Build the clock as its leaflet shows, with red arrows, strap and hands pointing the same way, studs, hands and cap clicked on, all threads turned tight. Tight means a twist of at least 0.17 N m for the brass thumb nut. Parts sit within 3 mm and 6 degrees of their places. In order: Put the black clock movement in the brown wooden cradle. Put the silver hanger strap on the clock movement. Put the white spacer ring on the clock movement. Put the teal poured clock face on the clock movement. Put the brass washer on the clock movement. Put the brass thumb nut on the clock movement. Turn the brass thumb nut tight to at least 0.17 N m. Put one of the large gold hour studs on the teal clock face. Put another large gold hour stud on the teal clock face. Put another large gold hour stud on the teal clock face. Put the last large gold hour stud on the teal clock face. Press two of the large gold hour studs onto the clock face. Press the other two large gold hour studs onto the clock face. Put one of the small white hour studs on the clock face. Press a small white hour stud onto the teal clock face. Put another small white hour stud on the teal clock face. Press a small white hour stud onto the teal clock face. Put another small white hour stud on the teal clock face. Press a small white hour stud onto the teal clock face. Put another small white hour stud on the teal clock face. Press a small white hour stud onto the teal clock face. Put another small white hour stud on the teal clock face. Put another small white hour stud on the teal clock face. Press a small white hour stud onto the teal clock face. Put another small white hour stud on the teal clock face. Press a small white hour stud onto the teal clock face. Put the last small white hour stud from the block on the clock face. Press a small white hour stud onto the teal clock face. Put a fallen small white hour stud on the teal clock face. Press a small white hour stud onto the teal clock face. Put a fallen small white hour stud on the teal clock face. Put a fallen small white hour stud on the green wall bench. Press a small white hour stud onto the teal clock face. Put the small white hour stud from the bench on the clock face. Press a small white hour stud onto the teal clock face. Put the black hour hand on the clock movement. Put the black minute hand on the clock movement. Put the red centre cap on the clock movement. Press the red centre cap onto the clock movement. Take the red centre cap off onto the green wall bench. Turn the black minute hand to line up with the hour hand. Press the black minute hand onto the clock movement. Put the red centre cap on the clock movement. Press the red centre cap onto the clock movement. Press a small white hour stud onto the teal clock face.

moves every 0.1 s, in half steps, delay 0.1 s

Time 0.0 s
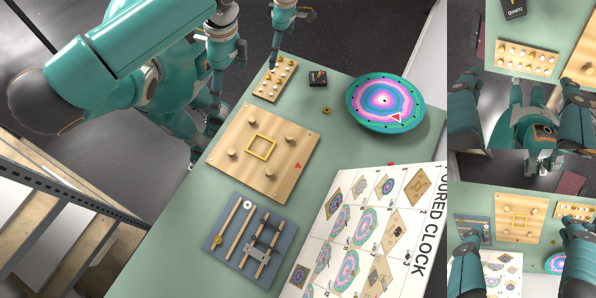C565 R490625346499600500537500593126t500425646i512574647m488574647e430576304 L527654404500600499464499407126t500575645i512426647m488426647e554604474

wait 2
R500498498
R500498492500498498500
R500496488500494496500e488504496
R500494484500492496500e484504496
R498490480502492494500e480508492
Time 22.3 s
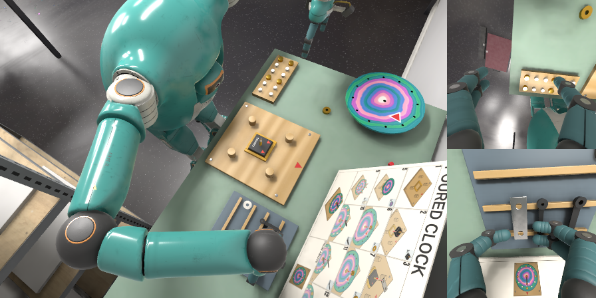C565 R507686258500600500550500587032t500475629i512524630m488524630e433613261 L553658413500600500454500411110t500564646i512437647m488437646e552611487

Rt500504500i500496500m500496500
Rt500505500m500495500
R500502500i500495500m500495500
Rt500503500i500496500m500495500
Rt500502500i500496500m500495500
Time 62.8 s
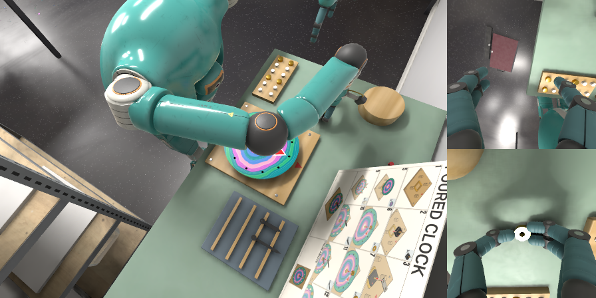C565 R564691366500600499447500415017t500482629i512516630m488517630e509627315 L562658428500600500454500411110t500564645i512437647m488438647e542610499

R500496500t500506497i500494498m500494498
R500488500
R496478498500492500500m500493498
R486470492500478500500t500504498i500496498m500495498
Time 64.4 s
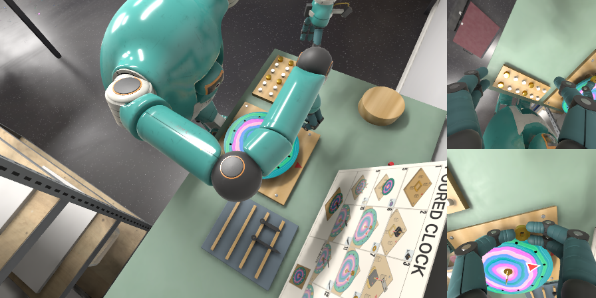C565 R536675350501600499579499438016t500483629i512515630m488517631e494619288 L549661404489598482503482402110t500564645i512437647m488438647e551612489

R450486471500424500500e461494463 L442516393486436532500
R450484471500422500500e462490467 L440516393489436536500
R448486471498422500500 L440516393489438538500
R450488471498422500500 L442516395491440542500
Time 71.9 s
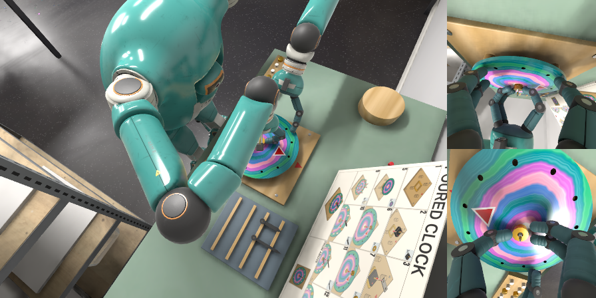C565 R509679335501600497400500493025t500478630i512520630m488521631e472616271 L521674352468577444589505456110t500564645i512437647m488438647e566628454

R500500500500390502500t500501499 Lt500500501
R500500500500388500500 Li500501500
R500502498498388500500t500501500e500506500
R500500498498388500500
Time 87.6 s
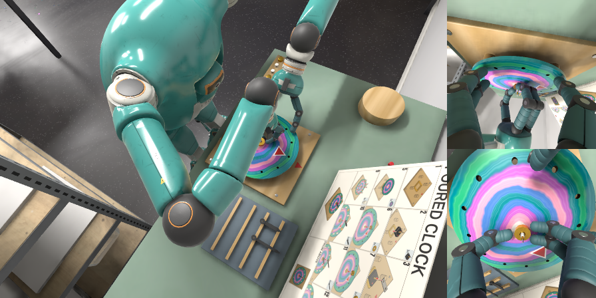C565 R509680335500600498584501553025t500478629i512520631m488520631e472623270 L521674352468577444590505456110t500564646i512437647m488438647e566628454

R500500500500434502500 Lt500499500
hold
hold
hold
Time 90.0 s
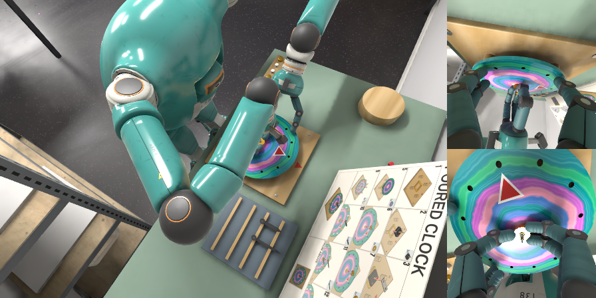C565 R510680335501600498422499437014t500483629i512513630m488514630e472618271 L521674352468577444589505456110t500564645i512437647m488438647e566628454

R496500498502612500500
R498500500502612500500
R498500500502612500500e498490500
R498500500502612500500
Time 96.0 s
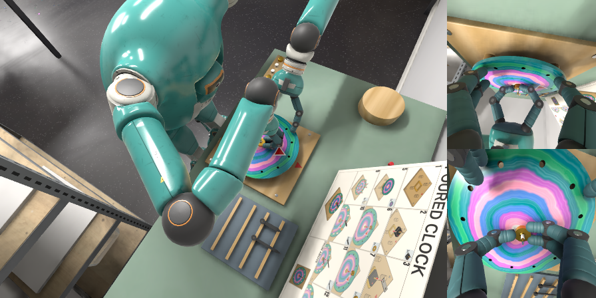C565 R509680335501600498594499466015t500483628i512515630m488516631e472622270 L521674352468576444590505456110t500564645i512437647m488438647e566628454

R498500496500610498500i500490495m500489495
R498500496502610498500e494488498
R496500496502610500500t500510495
R496500496502610500500
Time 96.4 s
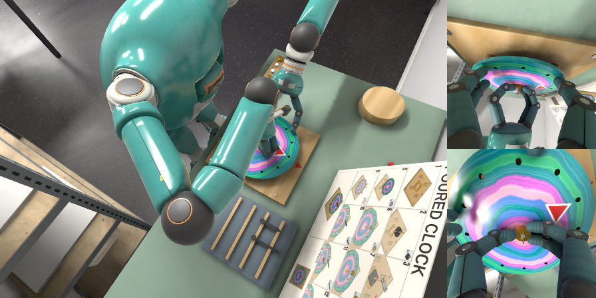C565 R510680335501600498540498408014t500484628i512515631m488516631e472620271 L521674352468577444590505456110t500564646i512437647m488438647e566628454

R496500496500610500500 Lt500499500
R494500496500610500500e498490500
R494500496502610500500
R494500496502610498500
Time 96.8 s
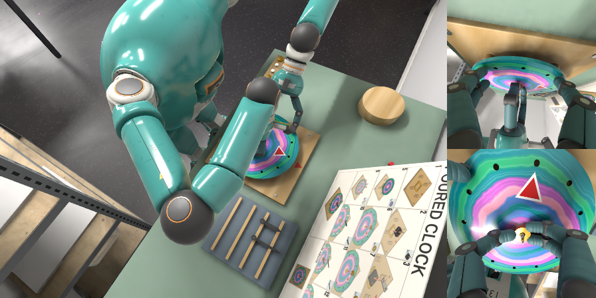C565 R510680335501600498460498408014t500483629i512514631m488515631e472619271 L521674352468576444590505456110t500564646i512437646m488438647e566628454

R494500498502610500500e498492502
R494500500502608500500
R494500500502610500500
R496500500502608500500e500488504
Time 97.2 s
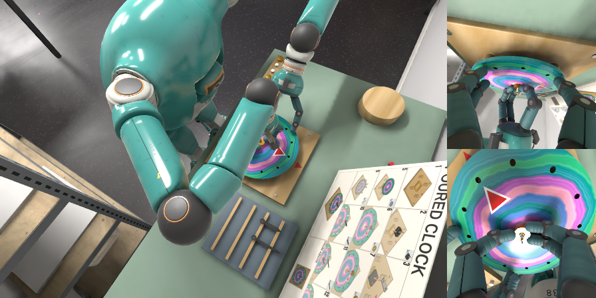C565 R510680335501600498406500466014t500483629i512514631m488515631e472618271 L521674352468577444590505456110t500564646i512437646m488438647e566628454

R496500502502610500500
R496500502502612500500
R496500502502610500500 Li500502501
R498500502502610500500e500490502
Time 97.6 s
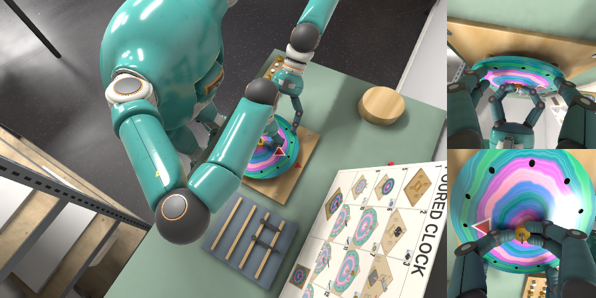C565 R509680334501600498411502546014t500483629i512513631m488515631e471616271 L521674352468577444590505456110t500564646i512437646m488438647e566628454

R500500504502610498500 Lt500499500
R502500504502604498500t500513494i500494497m500486494 Lt500499500
R504500504502566500500i500497499m500485493 Lt500499500
R504500502500524500500
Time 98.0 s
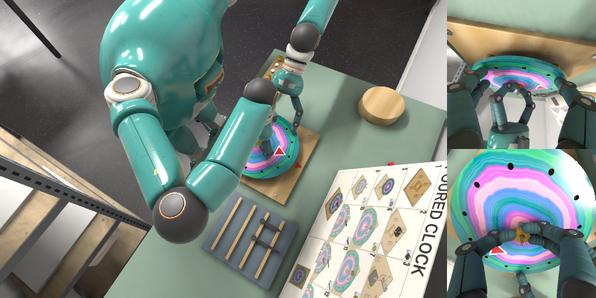C565 R509680334501600498466502594012t500483629i512508628m488517631e471614271 L521674352468577444590505456111t500565645i512437647m488438647e566628454

hold
hold
Rt500509495i500498500m500488495 L500494502502502498500t500498501i500501500
R504500502t500503498i500499500m500496498 L504480508506506492500
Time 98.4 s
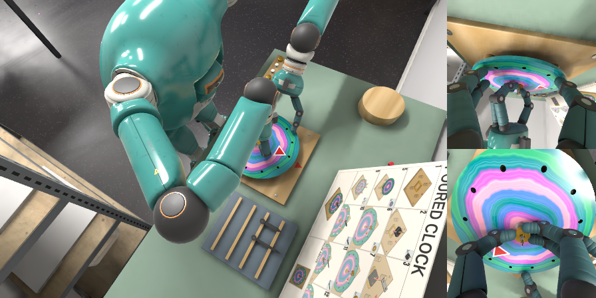C565 R509680334501600497470503595012t500484630i512508628m488517632e471614271 L521674352468577445589506456111t500565645i512438647m488438647e566628454

R504498502t500499500i500501500m500501500 L514470520516512480500
R504494502t500498500i500502500m500502500 L522470532524520472500t500501500i500499500
R504478502t500497500i500504500m500503500 L525472534528524470500t500501500
R502462502t500496500i500505500m500504500 L522474532526522472500
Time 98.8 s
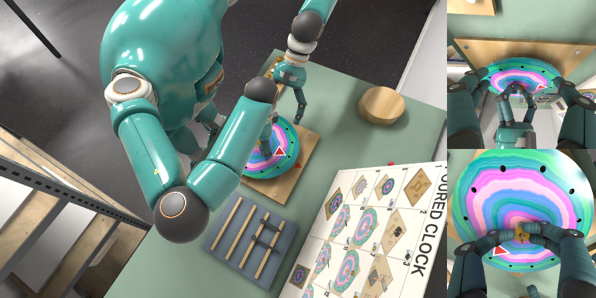C565 R509679335500600497470503595015t500482630i512509629m488519632e471614271 L524669357475588459584498446109t500564646i512438647m488438647e566620452

R500460500t500496500i500510501m500503499 L514482524520516480500
R500470500m500501499e492478502 L510490514514510488500e500486490
R500482500t500499500i500507502 L506496506508506494500e498486490
R500494500
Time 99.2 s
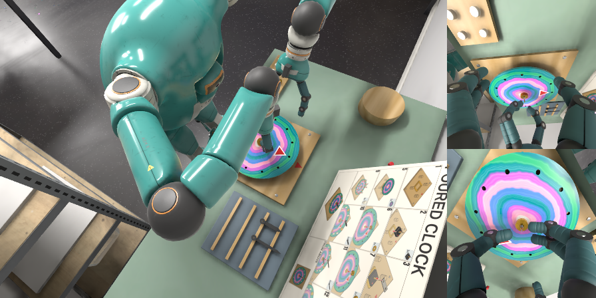C565 R509671335501600498470503595025t500478630i512518629m488522631e470610272 L527666362484595473577495437110t500564646i512437647m488438647e565613447

hold
hold
L500500500
hold
R498498492500484500500 L508502508502500498500t500491500i500507500m500508500
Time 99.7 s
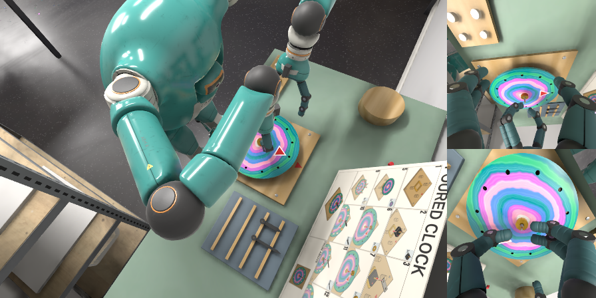C565 R509671335501600497470503595026t500477630i512521631m488521631e470609272 L527665362484595474577495436110t500564646i512437647m488438647e565612447

R494494480500454500500 L522504524504498498500t500488500i500511500m500511500
R488488468500428500500 L543508545508494496500i500511500m500511500
R485484460500410500500 L563510565514492494500t500493500i500511500m500511500
R483484458498402502500 L575512577516492494500i500511500m500511500
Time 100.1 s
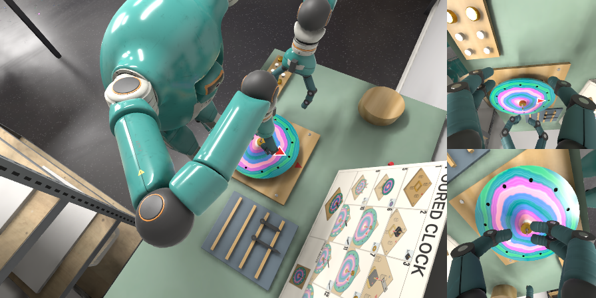C565 R507669330501600498436502577026t500478630i512521631m488521631e466610269 L534666369487597477579496438088t500553646i512448647m488448647e564612452

R483484456498398502500 L579514583518492492500t500496500i500511500m500511500
R483486456498398500500e448498483 L579514583518492492500t500494500i500511500m500512500
R483486456500396500500 L581514583518492492500t500492500i500512500m500512500
R485484456500396500500 L575512579516492492500t500491500i500512500m500512500
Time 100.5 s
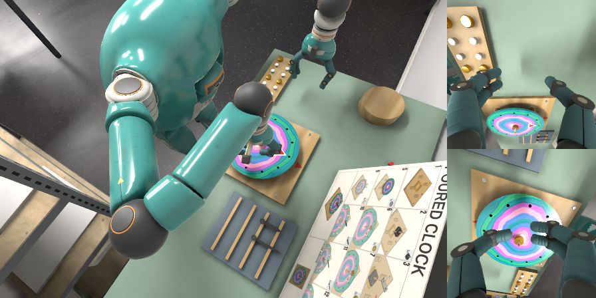C565 R504666320501600499401501512026t500477630i512521631m488521631e455611265 L551669387493599489582499443069t500548646i512461647m488462647e562612466

R485484456498398500500 L567512571514494492500t500491500i500512500m500512500e483494540
R483484456498398500500 L555510555512496492500t500490500i500513500m500512500
R483484456498398500500 L539506537508496494500t500488500i500512500m500511500
R485486462498410500500 L520504520t500488500i500506500m500506500
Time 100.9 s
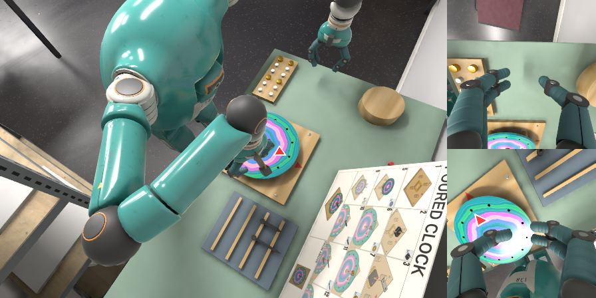C565 R500662311500600500420500440026t500477630i512521631m488521631e444611263 L565672401499600498584500446044t500536646i512475647m488476647e558612476

R490490470498428500500 L508500508504498498500t500487500i500504500m500504500
R494494482500454500500e480494500 Lt500495499i500505499m500504499
R496498492500480500500 L500500498500500500500t500485495i500514496m500513496
R500498498 Lt500496499i500503499m500503499
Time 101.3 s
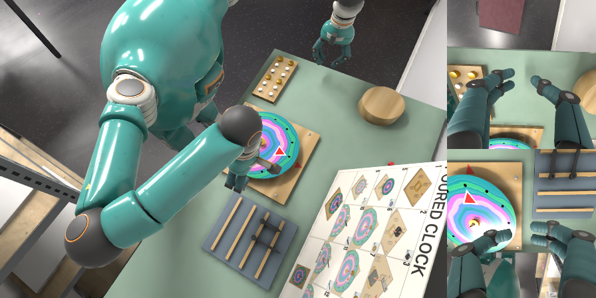C565 R498660305500600500454500411026t500478630i512521631m488521631e438611262 L567672403500600500585500447025t500524646i512482647m488482646e558612477

Lt500486495i500508497m500509497
Lt500502502i500493502m500494502
hold
Li500493502
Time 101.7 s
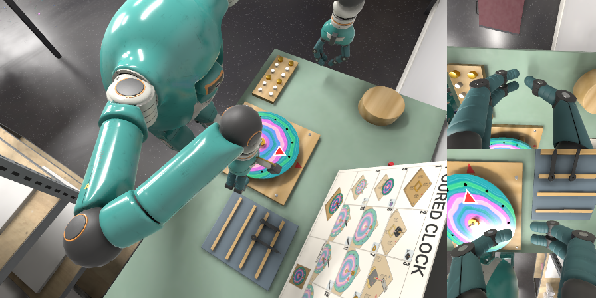C565 R498660305500600500454500411026t500478630i512521631m488521631e437611262 L567672403500600500585500447012t500515643i512486645m488487645e558612477

B495496500
B488489500
B479481499
B473475499
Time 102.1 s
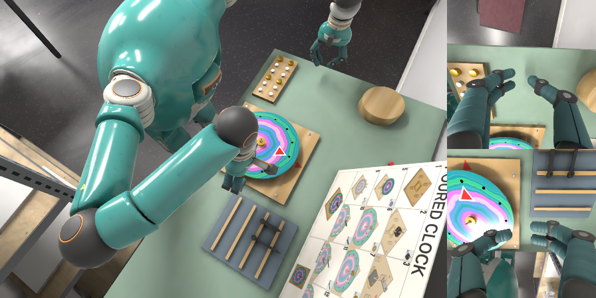C565 R495660304500600500454500411026t500477630i512521631m488521631e435611261 L563672402499600500585500447020t500519645i512482647m488482647e555612477

B468470499
B465468500
L498500500 B466469499
B468471499
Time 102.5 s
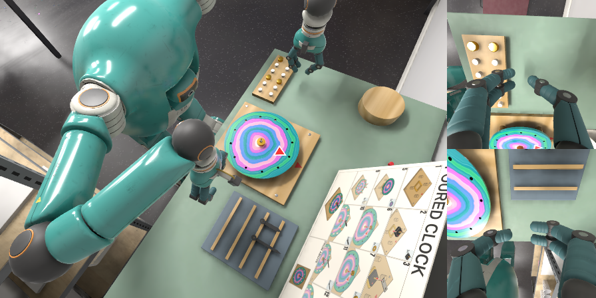C565 R475660299500600500454500411026t500477630i512521631m488521631e417611256 L544672396500600500585500447020t500519645i512482647m488482647e538612471

B473475499
B480481500
B488489500
hold
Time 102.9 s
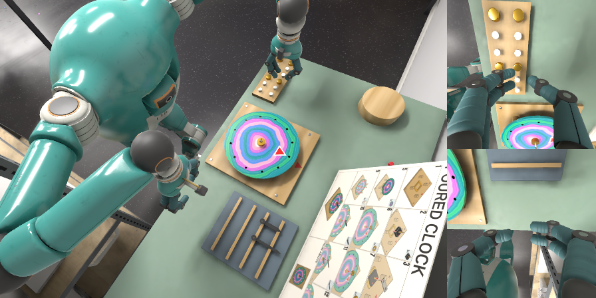C565 R460660295501600500454500411026t500478630i512521631m488521631e401611252 L529672392500600500585500447020t500519645i512482647m488482647e522612467

hold
hold
hold
hold
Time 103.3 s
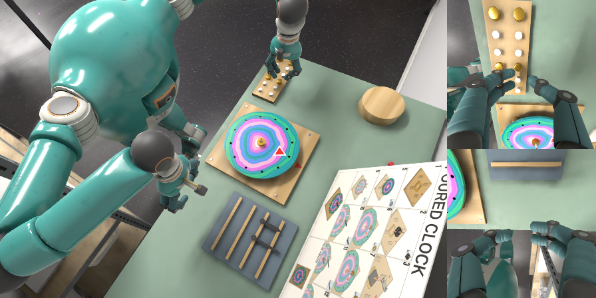C565 R461660295500600500454500411026t500478630i512521631m488521631e399611252 L530672392500600500585500447020t500519645i512482647m488482647e521612467

hold
hold
Rt500504500i500498500m500498500 L502510502
Rt500506500i500495500m500494500 L500520504
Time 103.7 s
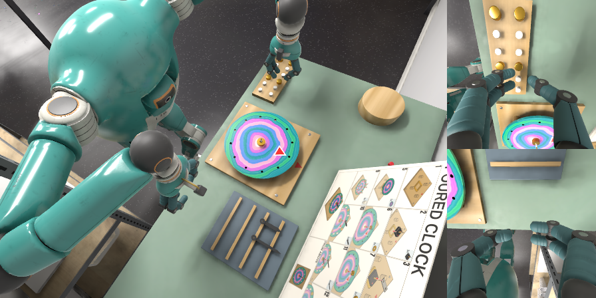C565 R461660295500600500454500411026t500478630i512521631m488521631e399611252 L529672392500600500585500447020t500519645i512482647m488482647e521612467

Rt500503500i500498500m500497500 L500522506
Rt500505497i500496498m500495497 L502516504500498500500
Rt500501500i500498500m500498500 L502510502
Rt500505497i500495498m500494498
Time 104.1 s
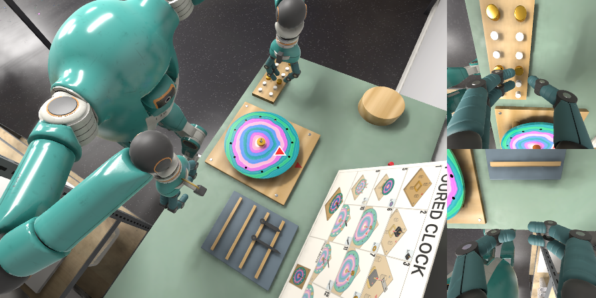C565 R460660295500600500454500411016t500483629i512517630m488516630e399611252 L530676393500600500585500448020t500519645i512482647m488482647e521614467

Rt500511493i500489495m500489495
Rt500501499i500498499m500498499
Rt500496503i500503502m500504502
hold
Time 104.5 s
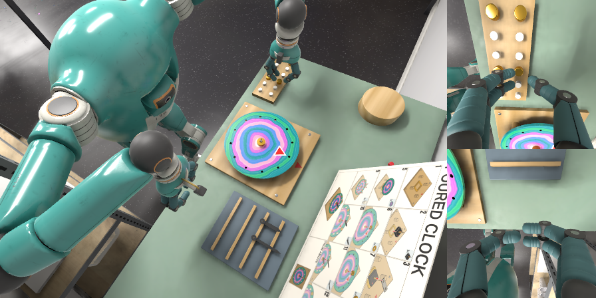C565 R460660295500600500454500411004t500489625i512510627m488510628e399611252 L530676393500600500585500448020t500519645i512482647m488482647e521614467

hold
L498510506
L498522510
L500526508
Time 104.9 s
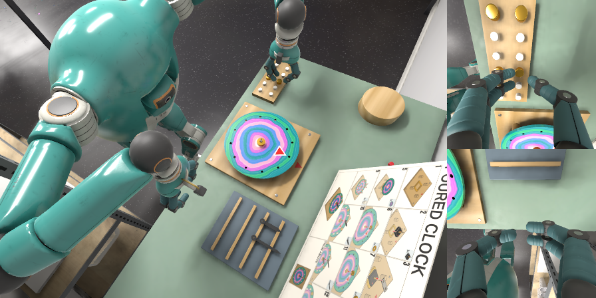C565 R460660295500600500454500411014t500484629i512515630m488515630e399611252 L529678394500600500585500448020t500519645i512482647m488482647e521614468

L500522502
L500512500
hold
hold
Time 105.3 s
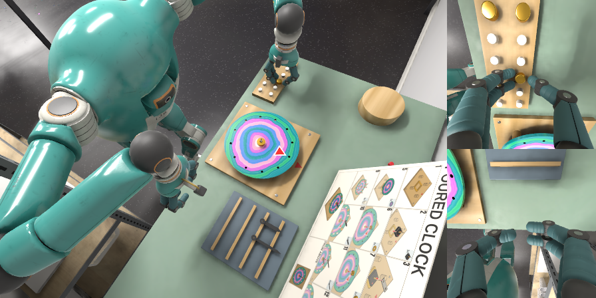C565 R460660295500600500454500411014t500484629i512515630m488515630e399611252 L530681395500600500585500448020t500519645i512482647m488482647e521616469

L500500500
Lt500496500i500504500m500504500
Li500505500m500505500
Lt500495500i500505500m500505500
Lt500495500i500505500m500505500
Lt500495500i500505500m500505500
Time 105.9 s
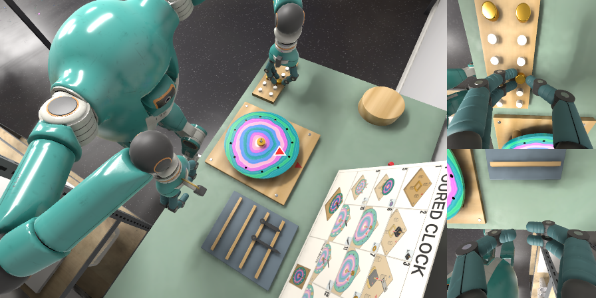C565 R460660295500600500454500411014t500484629i512515630m488515630e399611252 L530681395500600500585500448013t500515645i512486647m488486647e521616469

Lt500501500i500502500m500506500
Lt500497499i500502499m500502499
Lt500493497i500504498m500504498
R498500496 L500500500t500491496i500505497m500504497
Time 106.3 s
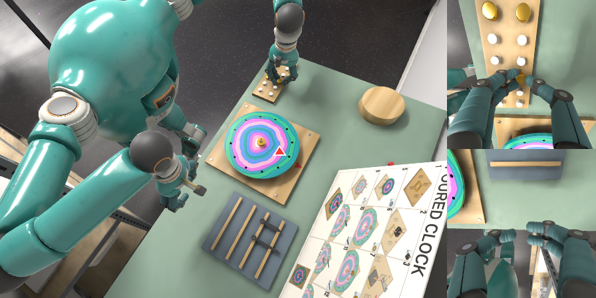C565 R460660295500600500454500411014t500484629i512515630m488515630e399611252 L529681395500600500585500448010t500515646i512488647m488489647e521616469

R490500478 L500492500t500493497i500504498m500503498
R477500458 L500482498500502500500i500505498m500505498
R465500437 L494472484500508500500
R461500425 L487466466500518500500
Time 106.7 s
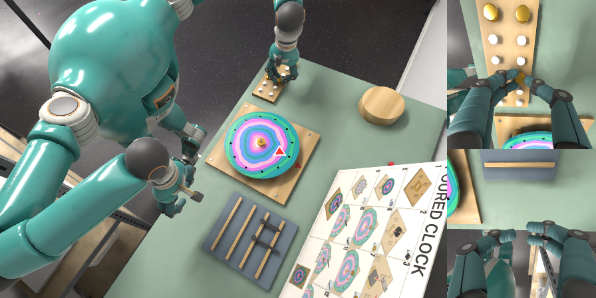C565 R458660290500600500454500411014t500484629i512515630m488515630e394610252 L530680395500600500585500447008t500513645i512488646m488488646e521615469

R467500438 L475468432500538500500
R479500460 L463472401500556500500i500506498e533496402
R492500480498498502500 L456476385502564500500t500493497m500506498e530490384
L456476383500566500500
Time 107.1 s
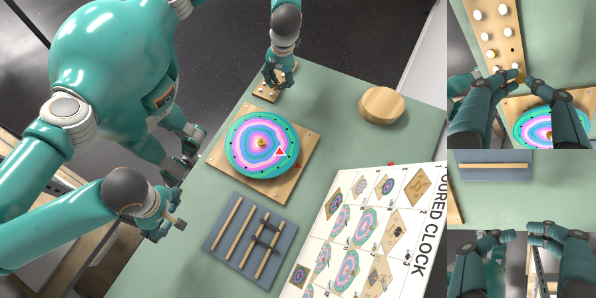C565 R451660278500600500454501411014t500484629i512515630m488516630e380608254 L524673381500600500568500427008t500513645i512488646m488488646e525614456

R500500500500500500500 L456476385500566500500
L456474385498566500500
L456476385498566500500t500492497
L456480385500566498500
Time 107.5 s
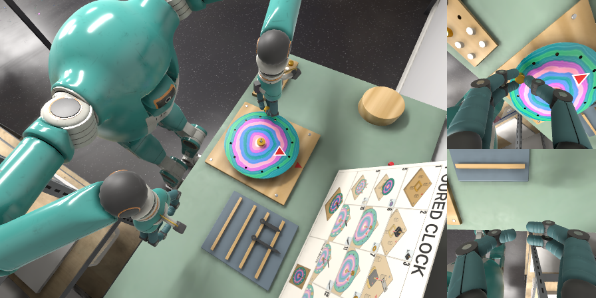C565 R451660277500600500454500411014t500484629i512515630m488516630e380609254 L514667355500600500524501403008t500513645i512488646m488488646e528613428

L456492383500566498500i500507498
L456506385500566500500m500507498e460504385
L458518393498562500500
L465522407498554500500
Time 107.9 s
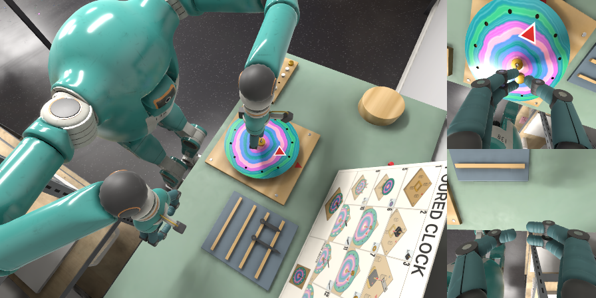C565 R451660277500600500454500411014t500484629i512515630m488516630e380609254 L505666330500600501475501403008t500513645i512488647m488488647e521614402

L475522434498538500500t500491497
L485518462498522500500
L496510484
hold
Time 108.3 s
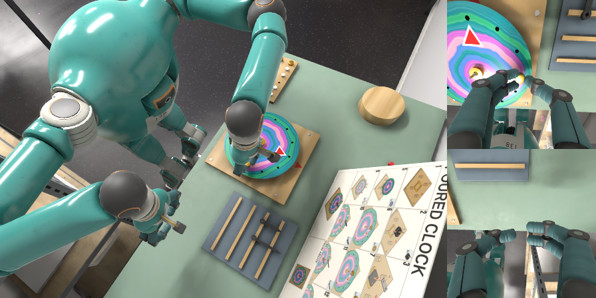C565 R451660277500600500454500411014t500484629i512515630m488516630e380609254 L499670315500600501448500415007t500513645i512488647m488489647e514617388

L500500500
hold
hold
hold
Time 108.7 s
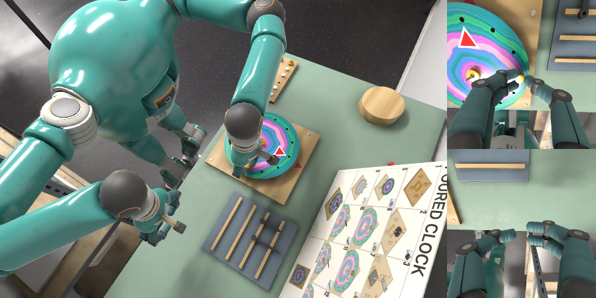C565 R451660277500600500454500411014t500484629i512515630m488516630e380609254 L499670315500600500447500415007t500513645i512488647m488489647e514617388

L496510504500502500500
L492518506
L494520504
L498516502
